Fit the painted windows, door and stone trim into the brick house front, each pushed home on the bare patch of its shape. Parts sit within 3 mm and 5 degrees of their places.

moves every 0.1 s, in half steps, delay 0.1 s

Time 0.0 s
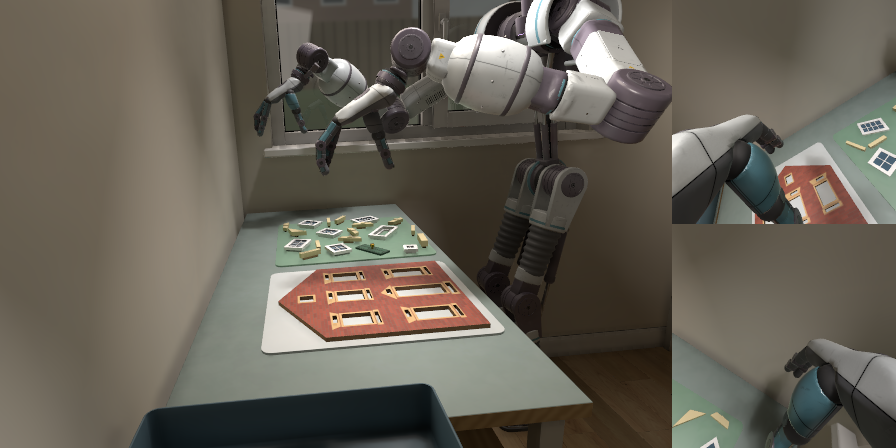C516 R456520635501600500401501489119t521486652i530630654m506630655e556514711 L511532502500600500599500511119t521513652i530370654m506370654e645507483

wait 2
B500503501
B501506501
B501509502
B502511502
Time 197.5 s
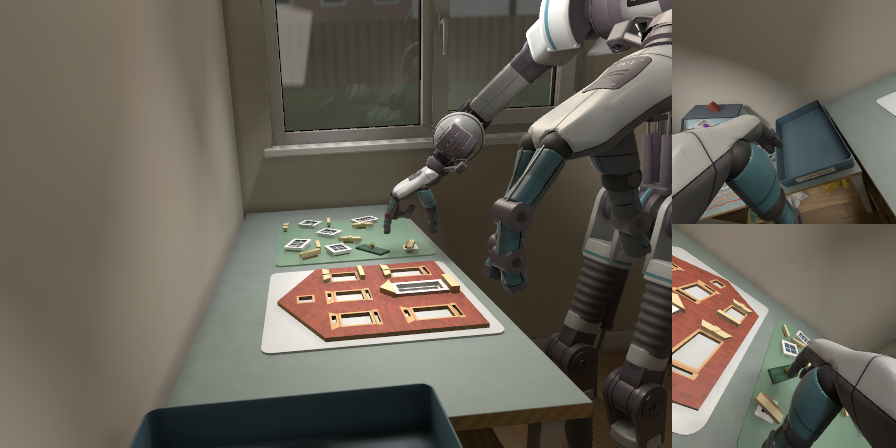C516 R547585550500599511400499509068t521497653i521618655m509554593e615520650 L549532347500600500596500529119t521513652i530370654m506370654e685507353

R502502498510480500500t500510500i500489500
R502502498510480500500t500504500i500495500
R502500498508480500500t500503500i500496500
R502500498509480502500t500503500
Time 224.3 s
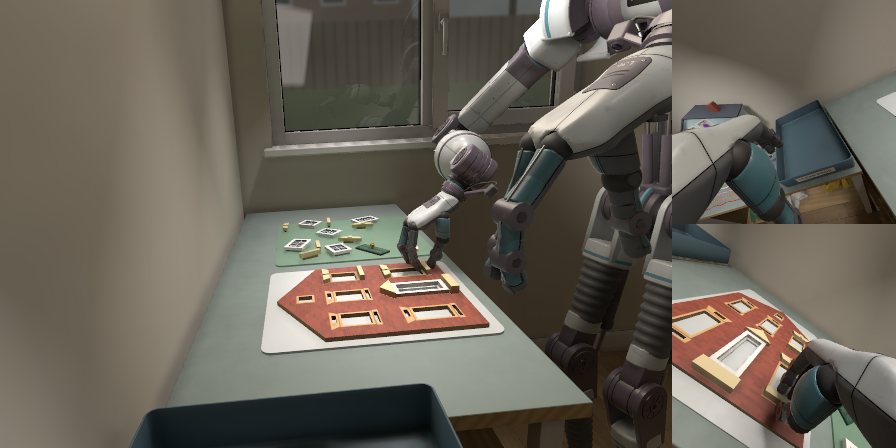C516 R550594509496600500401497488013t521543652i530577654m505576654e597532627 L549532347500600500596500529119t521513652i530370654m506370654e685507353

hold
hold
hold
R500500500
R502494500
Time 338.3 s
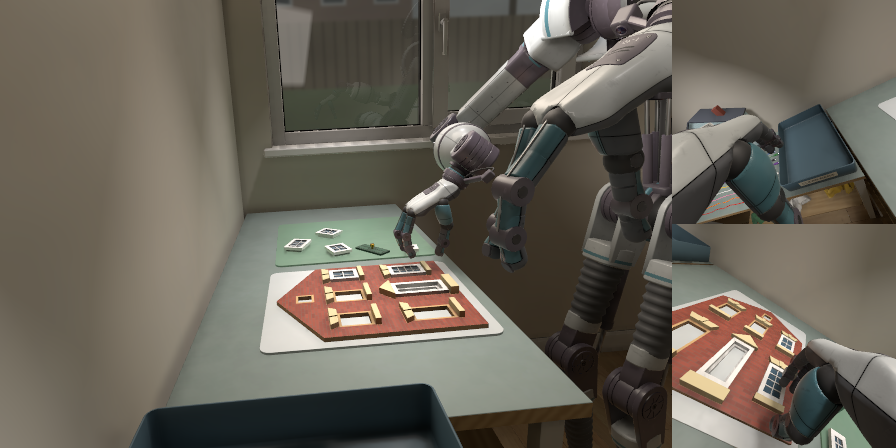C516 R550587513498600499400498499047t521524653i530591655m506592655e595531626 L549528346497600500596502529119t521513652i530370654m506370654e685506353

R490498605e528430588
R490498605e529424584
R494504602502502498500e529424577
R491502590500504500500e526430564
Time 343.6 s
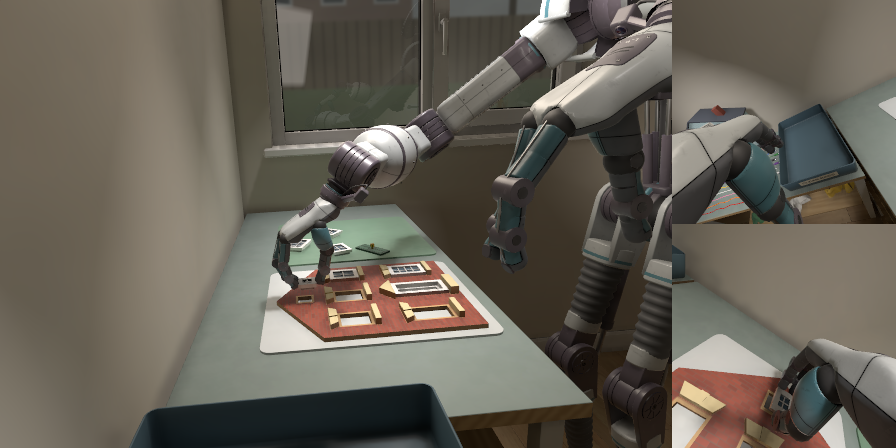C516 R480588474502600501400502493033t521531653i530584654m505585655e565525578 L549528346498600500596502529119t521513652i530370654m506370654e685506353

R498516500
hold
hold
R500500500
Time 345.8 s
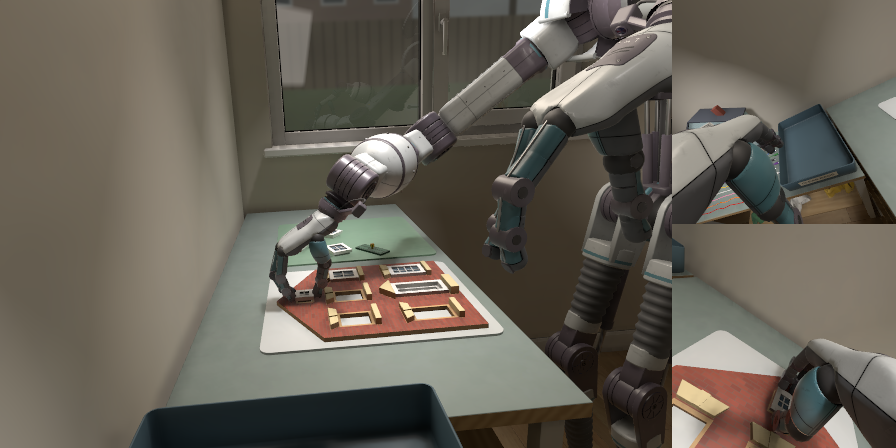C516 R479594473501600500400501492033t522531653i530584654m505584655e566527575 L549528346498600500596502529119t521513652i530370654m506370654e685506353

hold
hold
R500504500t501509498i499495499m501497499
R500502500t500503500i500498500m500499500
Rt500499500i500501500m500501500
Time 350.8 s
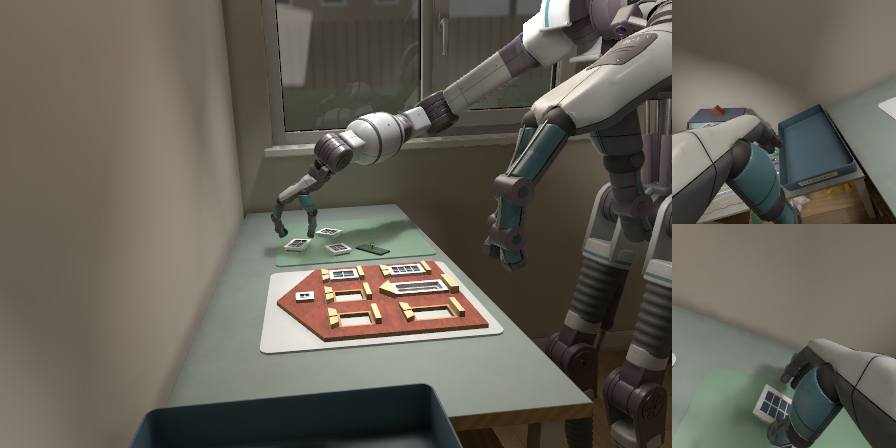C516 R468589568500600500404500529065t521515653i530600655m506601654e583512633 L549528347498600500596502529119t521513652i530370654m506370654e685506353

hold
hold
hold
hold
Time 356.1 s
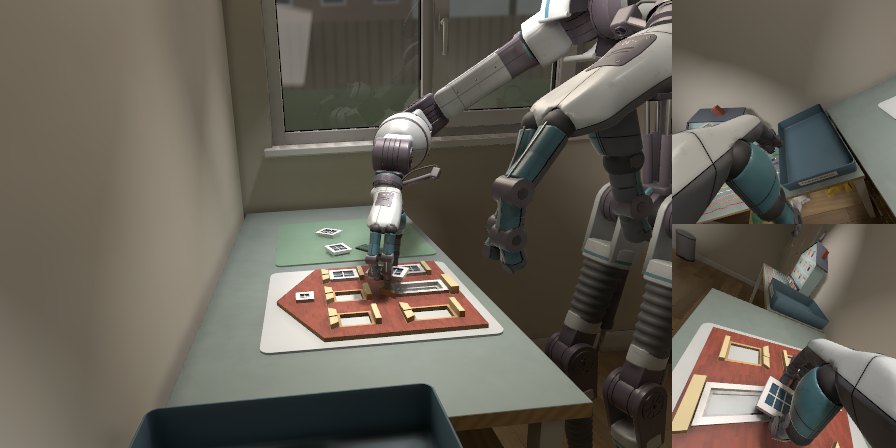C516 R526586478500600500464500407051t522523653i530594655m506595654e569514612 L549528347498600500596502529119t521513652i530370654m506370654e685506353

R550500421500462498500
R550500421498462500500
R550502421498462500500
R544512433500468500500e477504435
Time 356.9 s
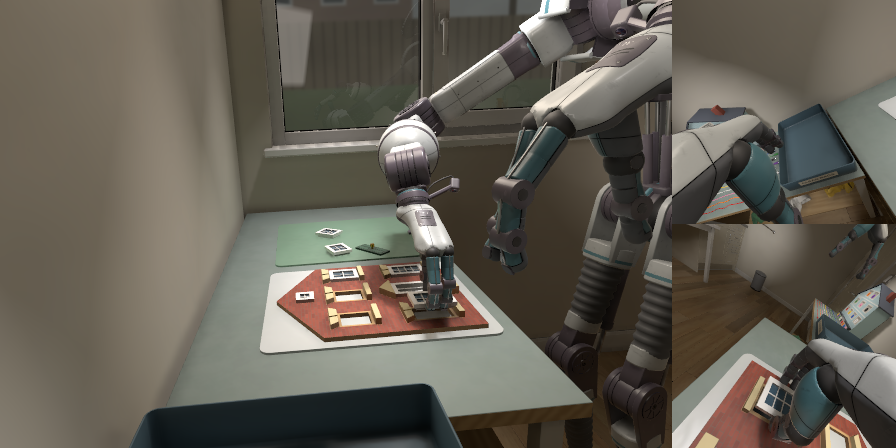C516 R543589452500600500507500400051t522523653i530594655m506595654e561517588 L549528346498600500596502529119t521513652i530370654m506370654e685506353

hold
hold
hold
hold
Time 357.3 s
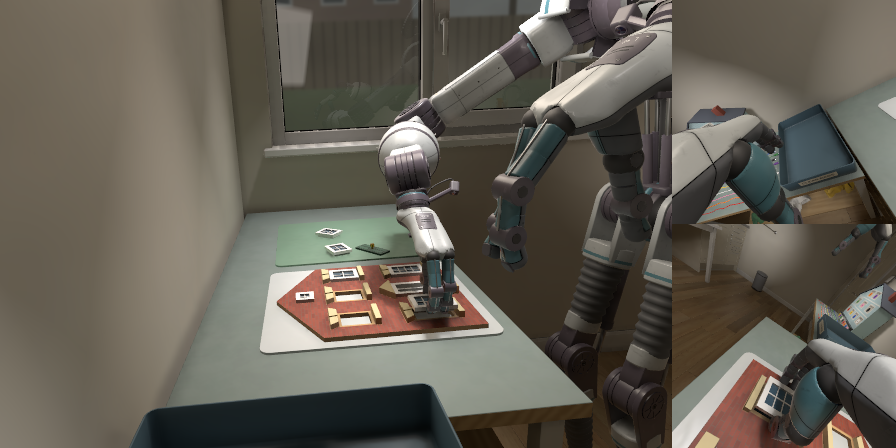C516 R543590452500600500508500400051t522523653i530594655m506595654e561517587 L549528347498600500596502529119t521513652i530370654m506370654e685506353

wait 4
R500498500
hold
hold
hold
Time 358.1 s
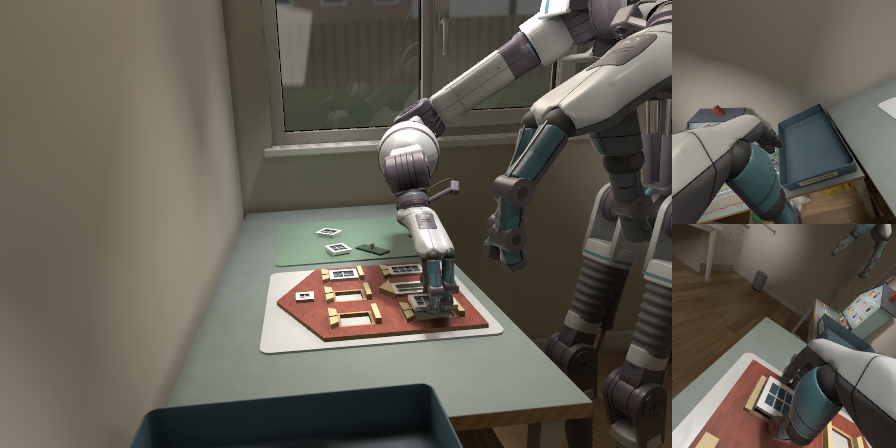C516 R543590452500600500508500400051t522523653i530594655m506595654e561517587 L549528346498600500596502529119t521513652i530370654m506370654e685506353

R500500502
R500502502
R501506504t500513498
R500510502
R500512502
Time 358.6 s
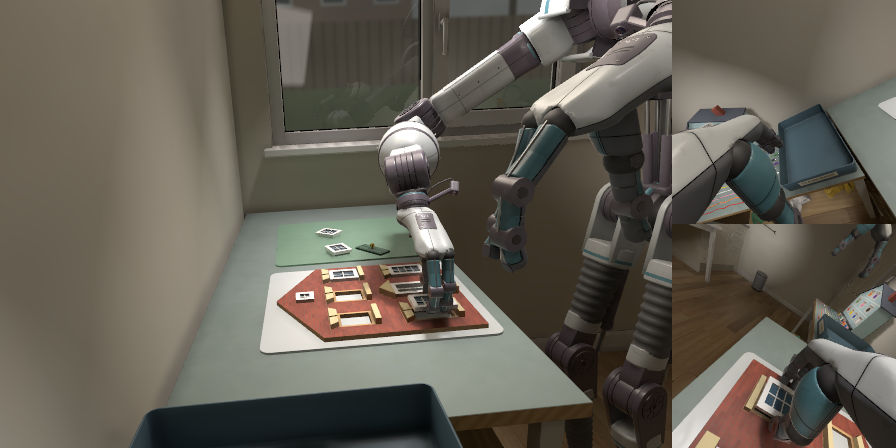C516 R543591452500600500508500400051t521523653i530594655m506595654e561518588 L549528346498600500596502529119t521513652i530370654m506370654e685506353

R500512500
R500510500
R500508500
R500506500
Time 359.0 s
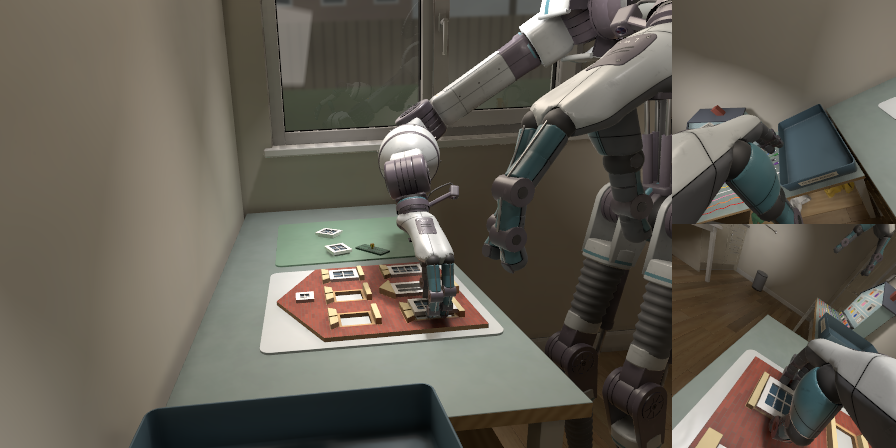C516 R543593453501600500508500400051t521523653i530594655m506595654e562519587 L549528346498600500596502529119t521513652i530370654m506370654e685506353

hold
hold
hold
hold
R502500498498500498500
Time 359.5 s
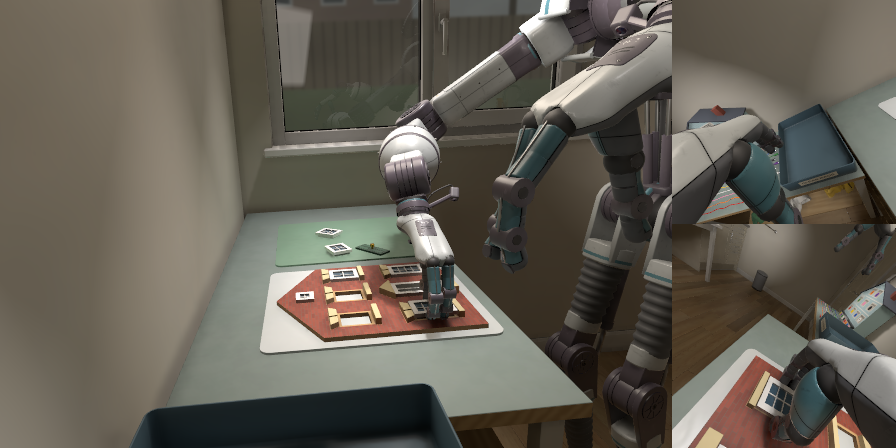C516 R543594453501600500508500400051t521523653i530594655m506595654e562519587 L549528346498600500596502529119t521513652i530370654m506370654e685506353

R502502498
hold
R500502500
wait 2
R500500500t501509499i500493499m500496499
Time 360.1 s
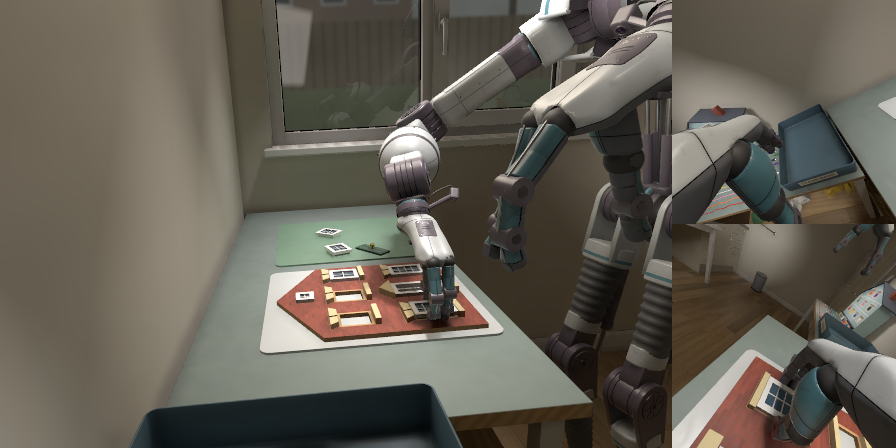C516 R543594452501600499508499400051t521523653i530594655m506595654e562519587 L549528346498600500596502529119t521513652i530370654m506370654e685506353

R500498500t500503500i500498500m500499500
Rt500499500i500501500m500501500
hold
Ri500501500m500501500
R500498500t500499500i500501500m500501500
R500490500t500497500i500504500m500504500
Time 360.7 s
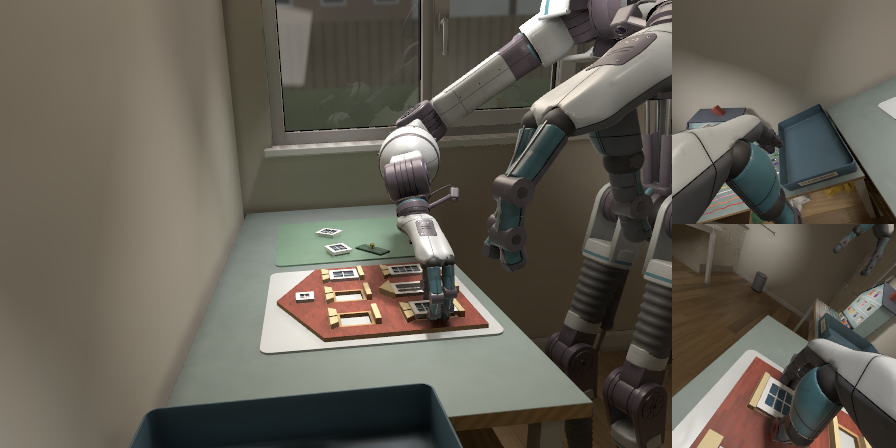C516 R543594452501600499508499400055t521521653i530596655m506596654e562519588 L549528346498600500596502529119t521513652i530370654m506370654e685506353

R500482500t501500500i500498500m500498500
R498484500i500495500m500494500
R500492500i500491500m500489500
R500498500i500494500m500495500
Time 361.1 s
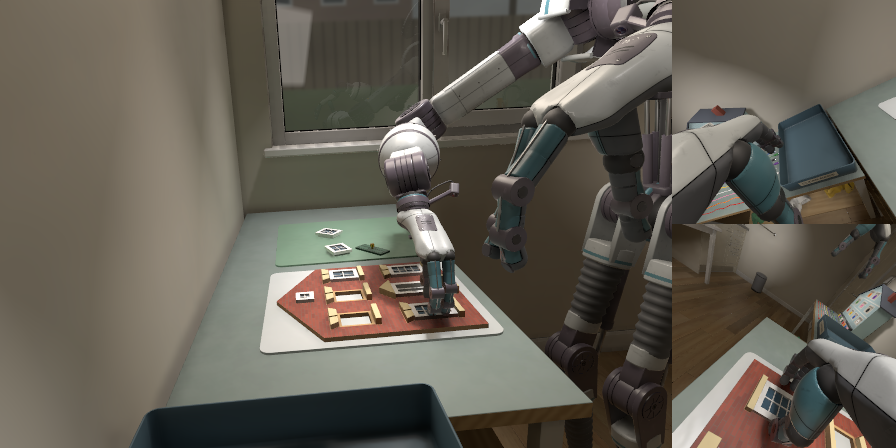C516 R543591452501600499508499400055t521520653i530595655m506595654e562518588 L549528346498600500596502529119t521513652i530370654m506370654e685506353

Ri500495500m500495500
Rt500506499i499497499m500500499
R500504500t500501500i500498500m500499500
R500508500t500504500i500499500m500499500
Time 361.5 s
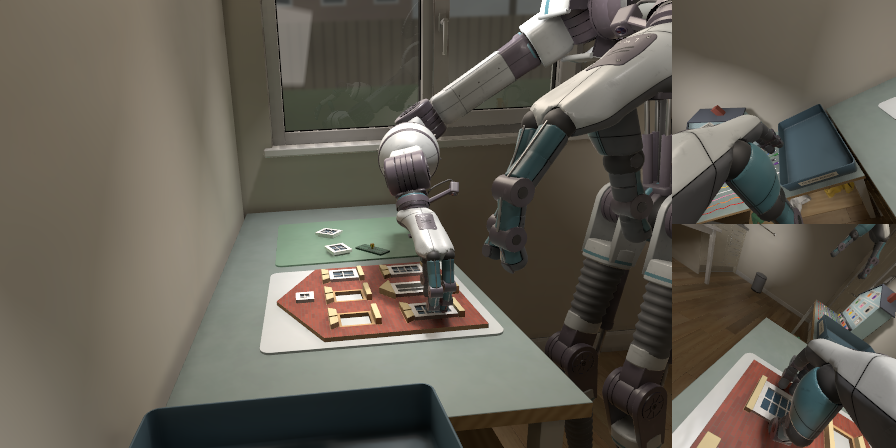C516 R543591452501600499508499400046t522521653i530588655m506588654e562518588 L549528346498600500596502529119t521513652i530370654m506370654e685506353

R500510500t500504500
R500506500t500505500
R500500500t500501500
R500486500t500504500i500496500m500498500
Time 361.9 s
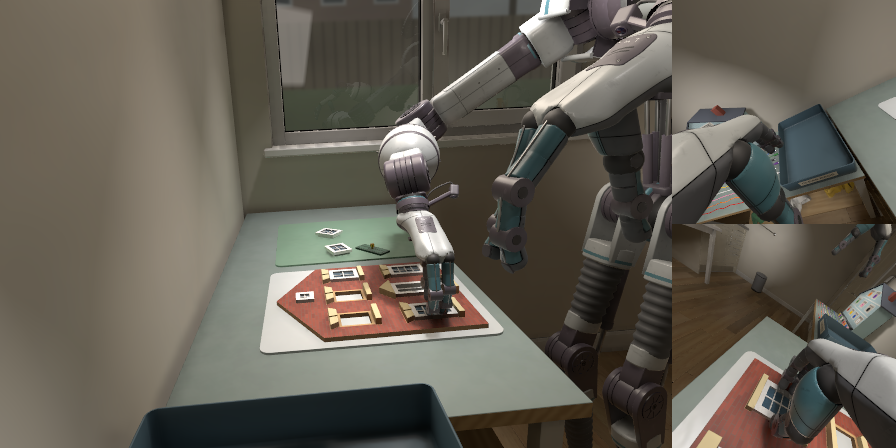C516 R543592452501600499508499400040t522526653i530587655m506587654e562519588 L549528346498600500596502529119t521513652i530370654m506370654e685506353

R500476500t500501500i499500500m500500501
R500480500i500499500m500499500
Rt500501500i500502500m500501500
hold
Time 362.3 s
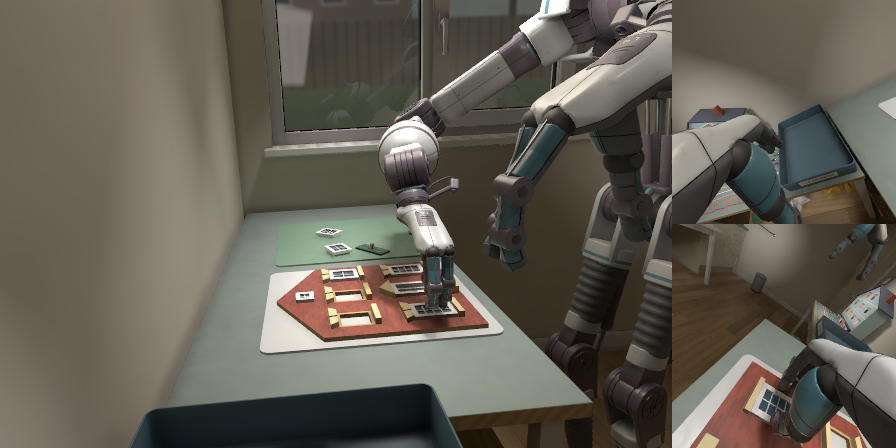C516 R543589452501600499508499400037t522528653i530586655m506586655e561517588 L549528346497600500596502529119t521513652i530370654m506370654e685506353

hold
R496492509500504500500
R490486521500508500500t499498500i500502500m500502500
R479488546500516500500t499495500i500506500m500505500
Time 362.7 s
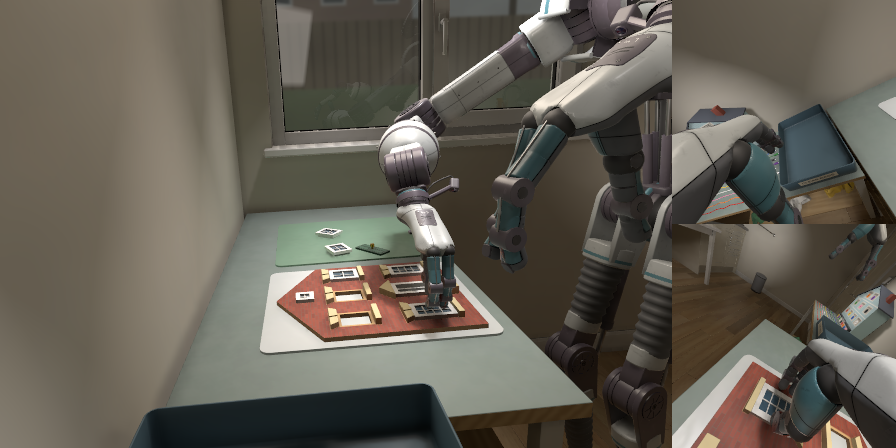C516 R543589453501600499507499400037t522529653i530587655m506587655e561517589 L549528346498600500596502529119t521513652i530370654m506370654e685506353

R472496566500522500500t500491500i500509500m500508500e513486561
R462500586500530500500t500489500i500510500m500510500e520484580
R456498596500534500500t500490500i500509500m500509500
R457502602502536500500t500494500
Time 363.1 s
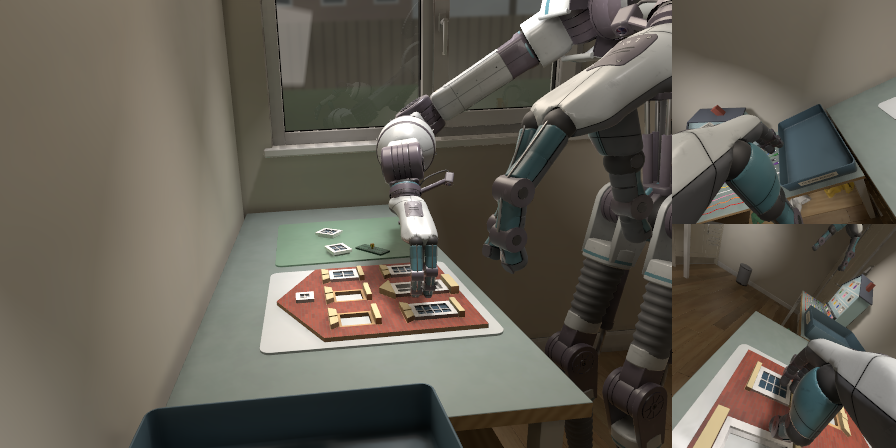C516 R537587465501600499492499400054t521521653i530595655m506595655e564515601 L549528346497600500596503529119t521513652i530370654m506370654e685506353

R457500600500536500500
R453498601500536500500
R455502602500536500500
R455500600502536502500
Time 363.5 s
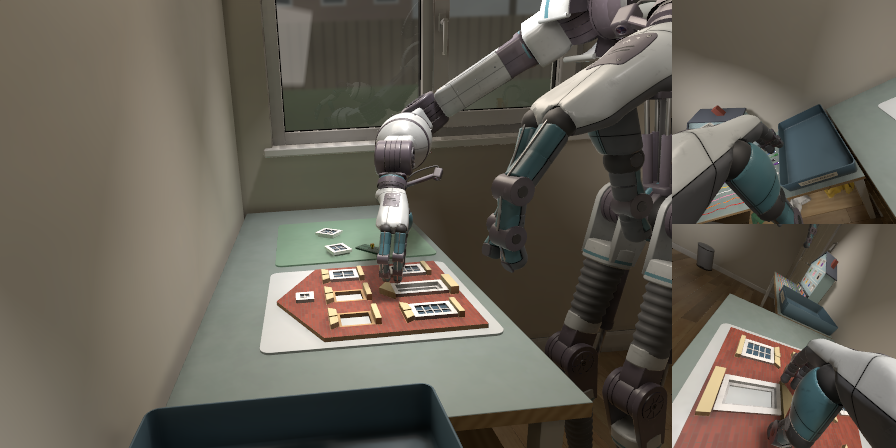C516 R528587486501600499467499406065t521516653i530601655m506600655e571512618 L549528346497600500596502529119t521513652i530370654m506370654e685506353

R455500600502534502500e535478564
R455500600500534500500e534476560
R455500600500536500500e535476558
R457502600502536500500e534480552
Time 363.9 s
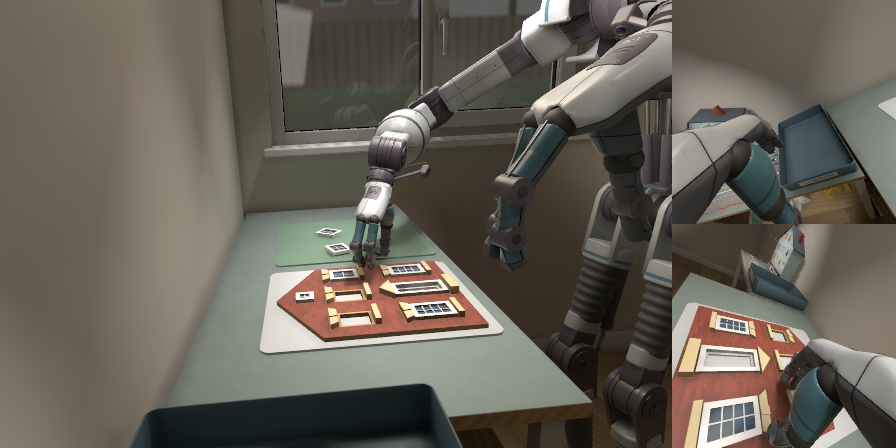C516 R519587506501600499444499417065t521516653i530601655m506601655e579508631 L549528346497600500596503529119t521513652i530370654m506370654e685506353

R455500600502536502500e533480548
R455502600500536502500e532480544
R455500600500536500500
R455498600500536500500
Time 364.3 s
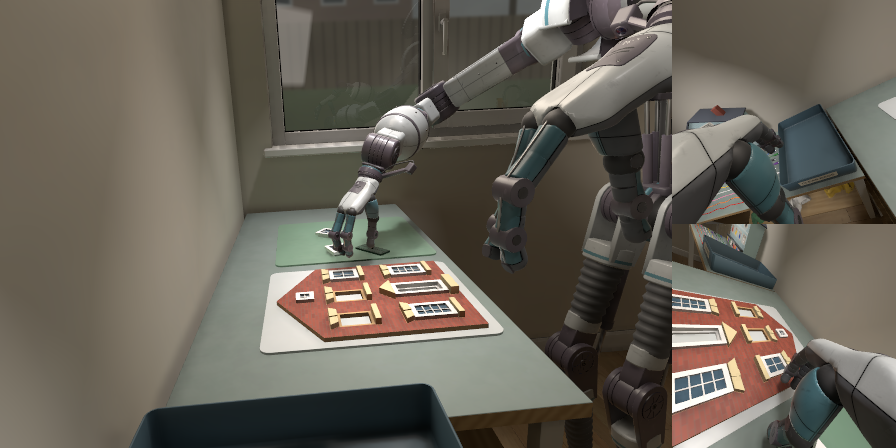C516 R510587527500600499425500434065t521516653i530601655m506601655e586504642 L549528346498600500596502529119t521513652i530370654m506370654e685506353

R456500598502534500500
R462504586502530502500
R468506569502526502500
R481512543502518500500
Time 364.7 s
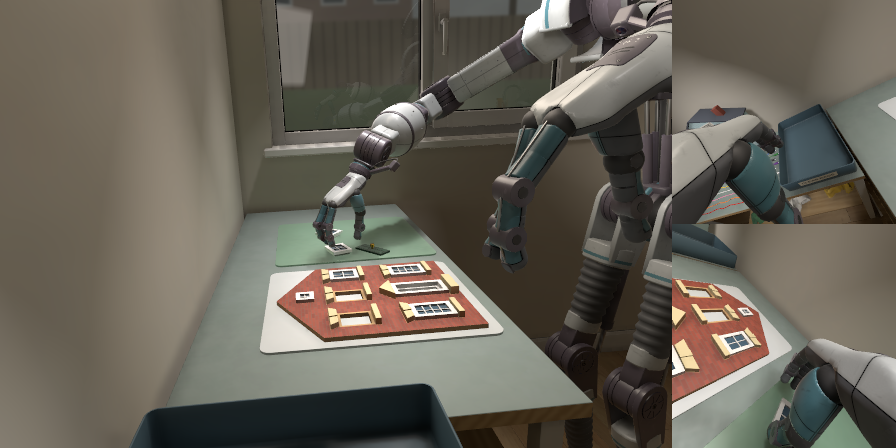C516 R501587547500600499411500454065t521516653i530601655m506601655e591500648 L549528347498600500596502529119t521513652i530370654m506370654e685506353

R489512523
R496510509500502500500
hold
R500500500
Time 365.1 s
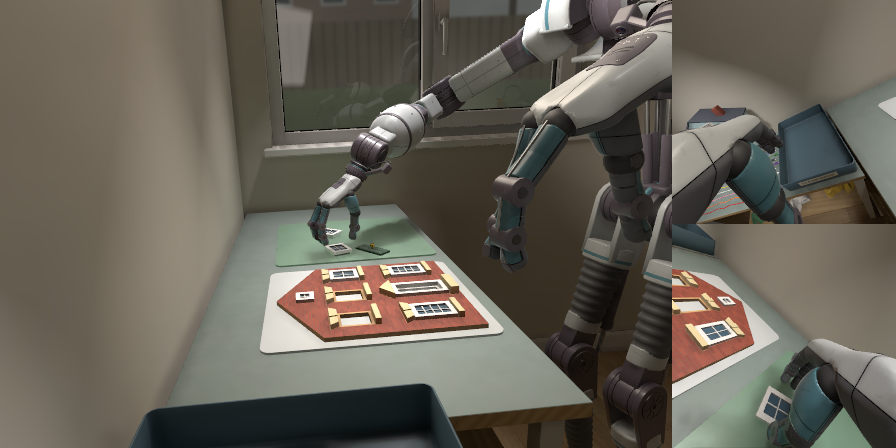C516 R498589553501600499408500461065t521516653i530601655m506601655e593500649 L549528346498600500596502529119t521513652i530370654m506370654e685506353

hold
hold
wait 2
R500508498
R500516498502500502500
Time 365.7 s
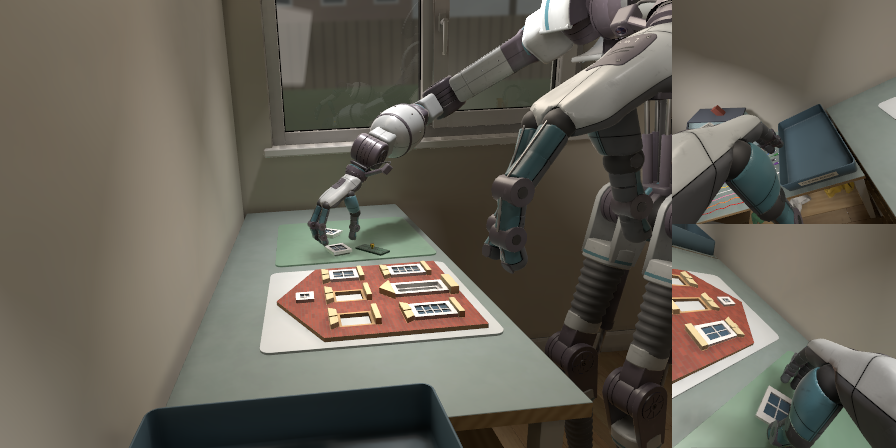C516 R498589553500600499408500461065t521516653i530601655m506601655e593500649 L549528346498600500596502529119t521513652i530370654m506370654e685506353

R502526500
R500526500t500504500i500498500m500498500
R500524500t500507500i500495500m500495500
R500516500m500495500
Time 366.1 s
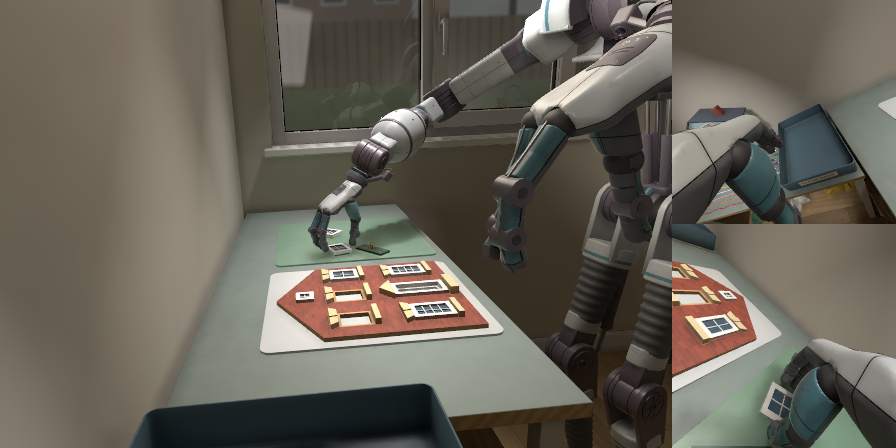C516 R498594553500600501408500461062t521517653i530600655m506600655e593503648 L549528346498600500596502529119t521513652i530370654m506370654e685506353

R500510500i500495500m500495500
Rt500503500i500495500m500495500
R500502500t500498500i500499500m500499500
Rt500504500i500498500
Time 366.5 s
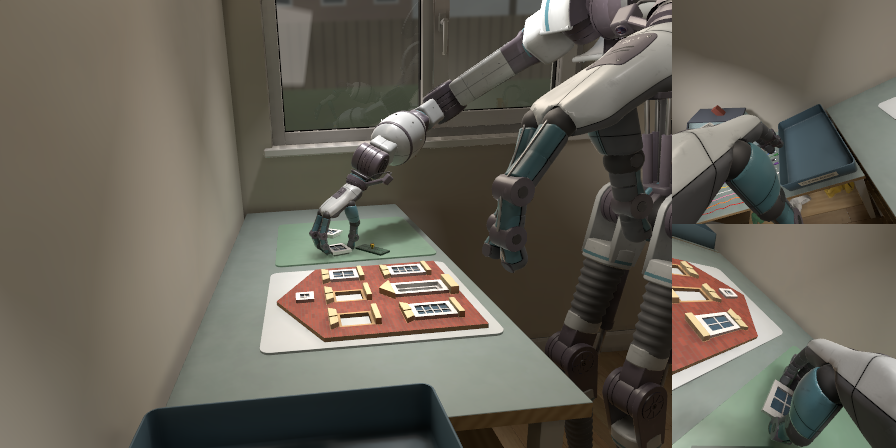C516 R498596553500600500408500461053t521521653i530595655m506594655e593504647 L549528346498600500596502529119t521513652i530370654m506370654e685506353

Rt501510499i500495499m500498499
Rt501514498i500493499m500496499
Ri500493499
Rt501513498i500491499m500494499
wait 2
R500484500e495486505
R501466496
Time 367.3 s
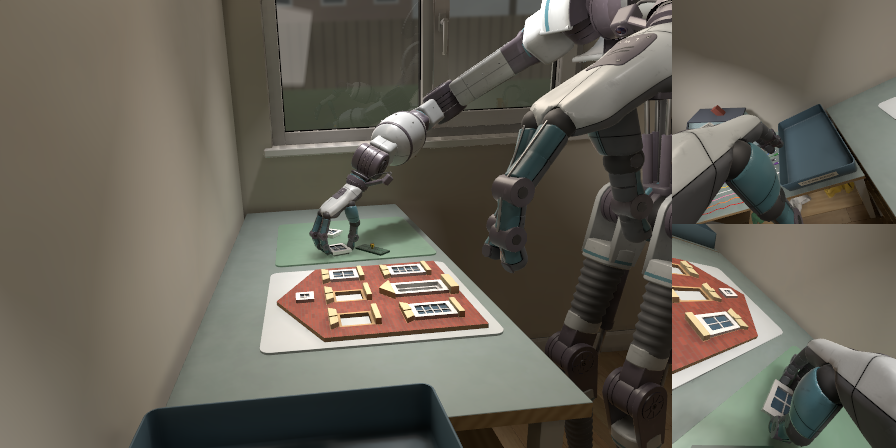C516 R498596553500600501408500461051t522522653i530594655m505594654e593504647 L549528346498600500596502529119t521513652i530370654m506370654e685506353

R502450479500494500500
R504448454500484500500
R506464425500474500500
R508482400500466500500
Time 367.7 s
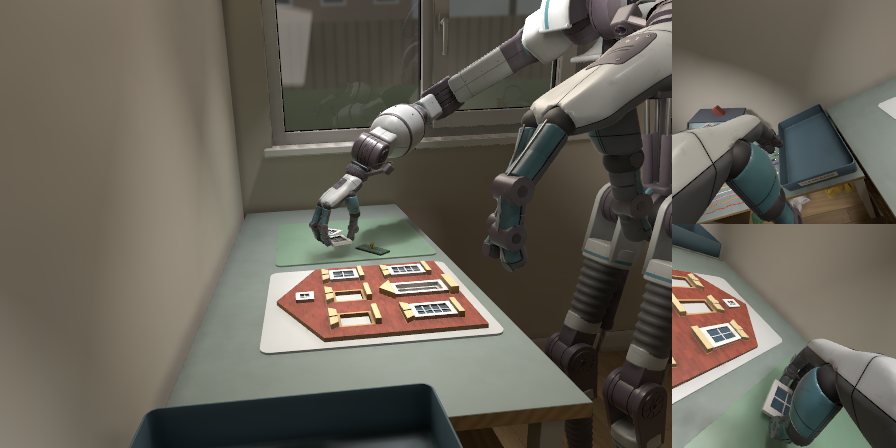C516 R499588549500600501410500457051t522522653i530594655m505594654e591501648 L549528347498600500596502529119t521513652i530370654m506370654e685506353

R510498389500462498500
R508498388500460500500
R508500390500460500500e452514439
R508500390498462500500e449512436
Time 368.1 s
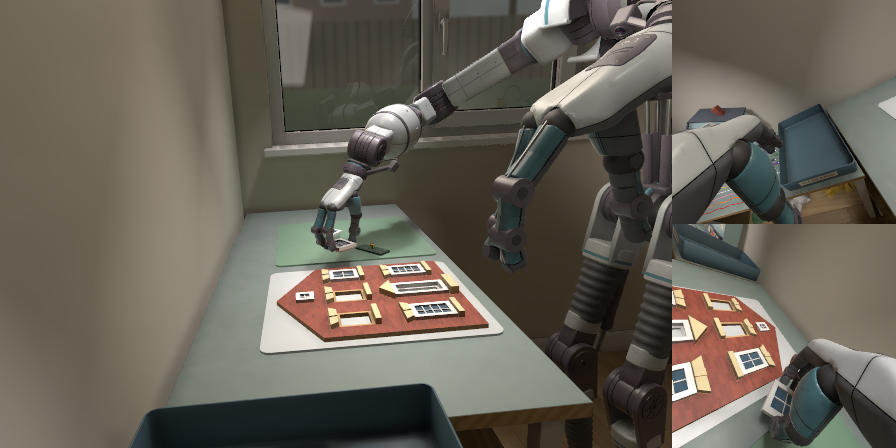C516 R500585528500600501424500435051t522522653i530594655m505594654e583505638 L549528346498600500596502529119t521513652i530370654m506370654e685506353

R508498390498462500500
R511502391500462498500
R508498390500462500500
R508498390500462500500
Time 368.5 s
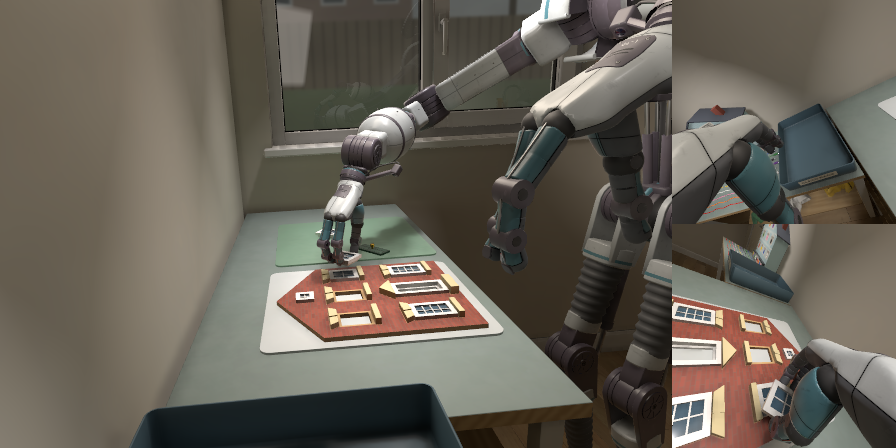C516 R502586505500600501444500417051t522522653i530594655m505594654e572508624 L549528347498600500596502529119t521513652i530370654m506370654e685506353

R510504389500460500500
R508500390498460500500
R508498390498462500500
R508500390500462500500e463504398
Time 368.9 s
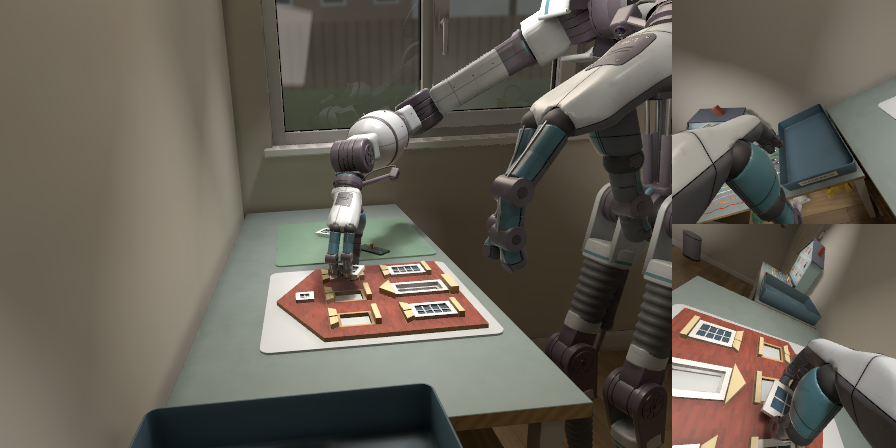C516 R504586482499600500470500405051t522522653i530594655m505594654e563510606 L549528346498600500596502529119t521513652i530370654m506370654e685506353

R510500389500462500500e466502391
R509502392500462500500e473504389
R508510408500468500500e485508397
R506520427500474500500e493510413
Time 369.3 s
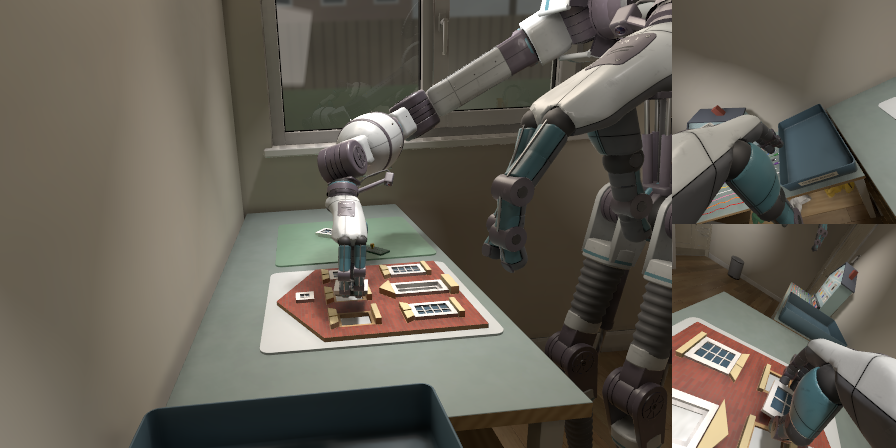C516 R506586460500600500496500400051t522522653i530594655m505594654e556511584 L549528346498600500596502529119t521513652i530370654m506370654e685506353

R503522456
R502524481500494500500
R500514498
hold
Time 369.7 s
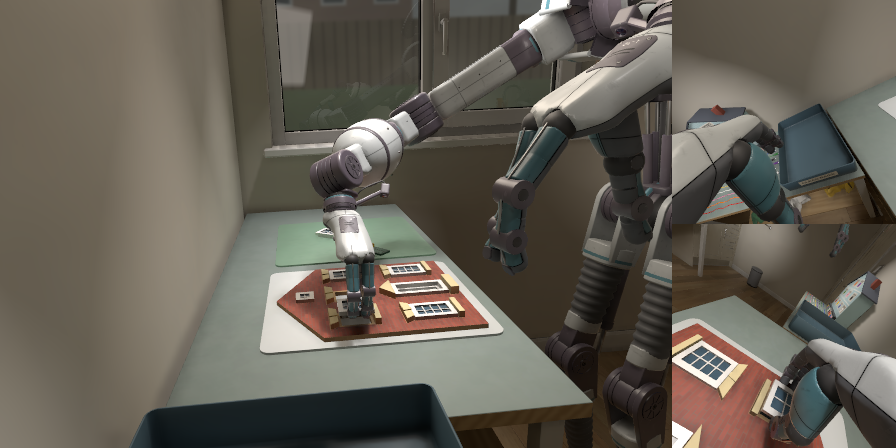C516 R507590449500600501509501400051t522522653i530594655m505594654e556514571 L549528346498600500596502529119t521513652i530370654m506370654e685506353

R500500500498500500500t499513498m501495499
hold
hold
R500498500
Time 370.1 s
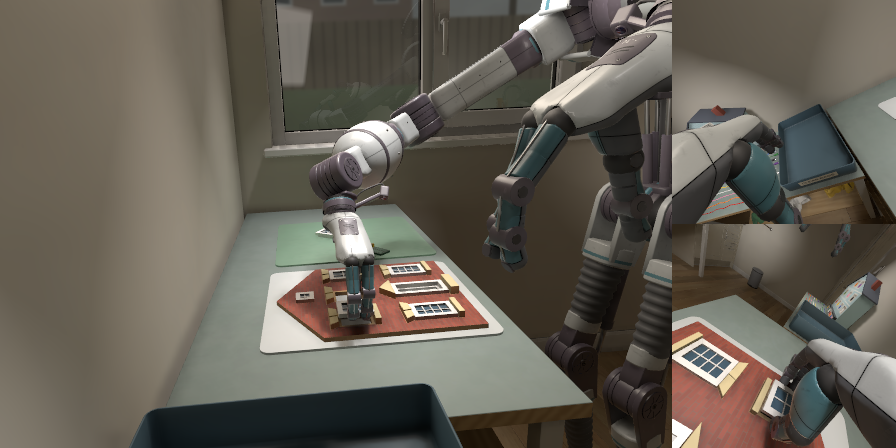C516 R507591449500600500509500400051t521522653i530594655m506594655e556514571 L549528346498600500596502529119t521513652i530370654m506370654e685506353

hold
hold
hold
Rt502513498m500495499
hold
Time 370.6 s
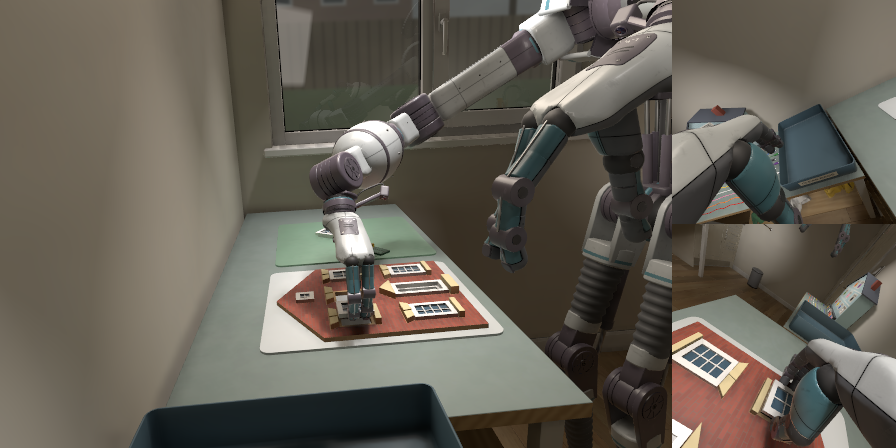C516 R507590449500600500509500400051t521522653i530594655m506594655e556514571 L549528346498600500596502529119t521513652i530370654m506370654e685506353

R500502500
hold
hold
hold
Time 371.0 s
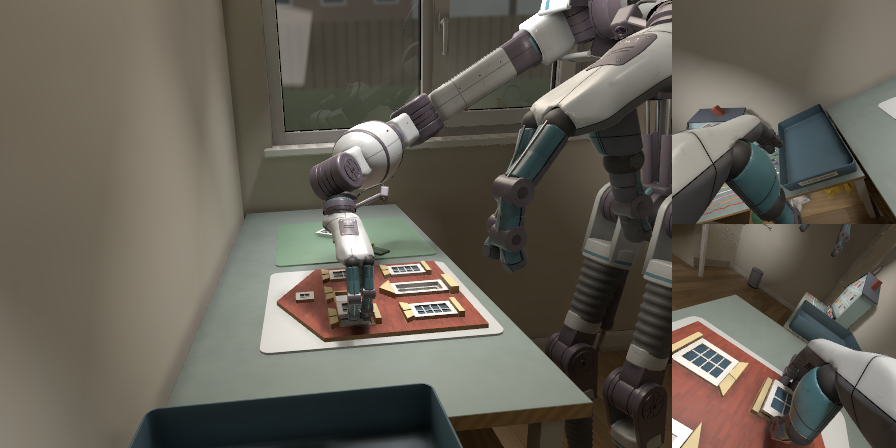C516 R507591449500600500509500400051t522522653i530594655m506594655e556514571 L549528346498600500596502529119t521513652i530370654m506370654e685506353

hold
R500502498
R500506498
R500510500
R500512500
R500512500
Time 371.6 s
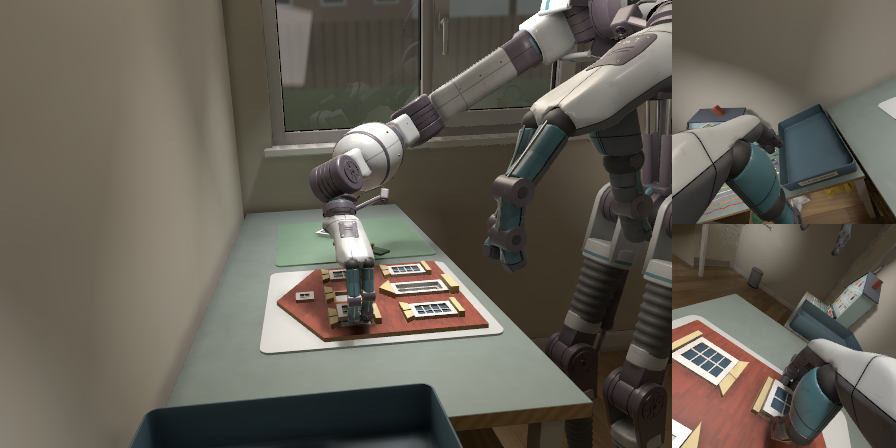C516 R507592449500600500509500400051t522522653i530594655m506594655e556515570 L549528346498600500596502529119t521513652i530370654m506370654e685506353

R500510500
R500508502
R500506500
R500504500
